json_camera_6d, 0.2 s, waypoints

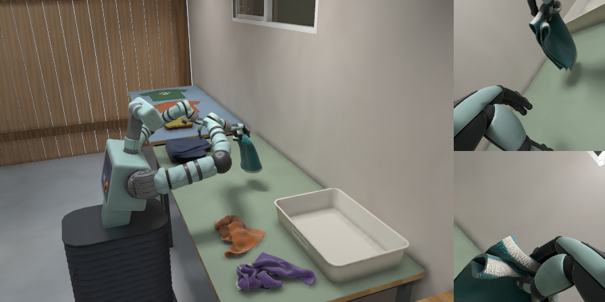R 85 -61 1866, 44 75 49, 82 -56 12, 7, tips 13 31 104, 20 51 106, 3 52 106. L -107 -79 2058, 16 91 39, -99 16 4, 62, tips 13 -2 105, 18 -76 105, 3 -77 105. Base. Camera 939, -3 -92 -38
{"right": {"position": [0.085, -0.061, 1.866], "rotation": [-0.366, -0.351, 0.862, 0.820, -0.561, 0.119], "gripper": 0.007, "thumb": [0.013, 0.031, 0.104], "index": [0.020, 0.051, 0.106], "middle": [0.003, 0.052, 0.106]}, "left": {"position": [-0.107, -0.079, 2.058], "rotation": [0.022, 0.391, -0.920, -0.987, 0.158, 0.044], "gripper": 0.062, "thumb": [0.013, -0.002, 0.105], "index": [0.018, -0.076, 0.105], "middle": [0.003, -0.077, 0.105]}, "base": [0.000, 0.000, 0.000]}

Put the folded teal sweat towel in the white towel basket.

{"right": {"position": [0.106, -0.072, 1.845], "rotation": [-0.365, -0.351, 0.862, 0.808, -0.580, 0.106], "gripper": 0.001, "thumb": [0.016, 0.059, 0.090], "index": [0.016, 0.029, 0.096], "middle": [0.004, 0.041, 0.101]}, "left": {"position": [-0.108, -0.079, 2.058], "rotation": [0.022, 0.391, -0.920, -0.987, 0.158, 0.043], "gripper": 0.062, "thumb": [0.012, -0.001, 0.105], "index": [0.018, -0.076, 0.105], "middle": [0.004, -0.077, 0.105]}, "base": [0.000, 0.000, 0.000]}
